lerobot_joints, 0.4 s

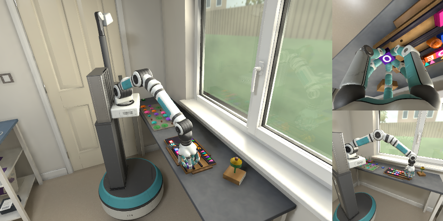R joints 58 58 65 8 55 -77, 451 -569 48, 12 3 -99, 96 25 12, 24, tips 0 -22 147, 22 -7 146, 8 17 144, -8 17 145, -22 -7 146. Torso joints 647. Base. Camera 274 -1388 776, 7 90 -42, 99 -10 -6
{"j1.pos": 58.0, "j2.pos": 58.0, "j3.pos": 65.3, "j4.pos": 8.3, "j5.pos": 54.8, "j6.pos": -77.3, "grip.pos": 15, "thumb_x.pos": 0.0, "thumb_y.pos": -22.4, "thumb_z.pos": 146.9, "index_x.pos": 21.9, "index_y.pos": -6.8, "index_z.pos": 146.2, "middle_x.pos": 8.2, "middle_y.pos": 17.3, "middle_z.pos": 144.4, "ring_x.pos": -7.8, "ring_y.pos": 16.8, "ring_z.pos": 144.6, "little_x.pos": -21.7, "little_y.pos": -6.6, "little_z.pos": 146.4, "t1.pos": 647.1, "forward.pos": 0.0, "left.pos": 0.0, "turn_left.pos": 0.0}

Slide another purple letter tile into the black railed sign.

{"j1.pos": 57.8, "j2.pos": 58.5, "j3.pos": 64.8, "j4.pos": 7.4, "j5.pos": 55.0, "j6.pos": -76.5, "grip.pos": 6, "thumb_x.pos": 0.0, "thumb_y.pos": -14.5, "thumb_z.pos": 143.6, "index_x.pos": 13.9, "index_y.pos": -5.7, "index_z.pos": 142.2, "middle_x.pos": 11.2, "middle_y.pos": 10.3, "middle_z.pos": 142.4, "ring_x.pos": -10.9, "ring_y.pos": 8.8, "ring_z.pos": 142.6, "little_x.pos": -12.8, "little_y.pos": -5.4, "little_z.pos": 142.4, "t1.pos": 647.1, "forward.pos": 0.0, "left.pos": -0.1, "turn_left.pos": 0.0}
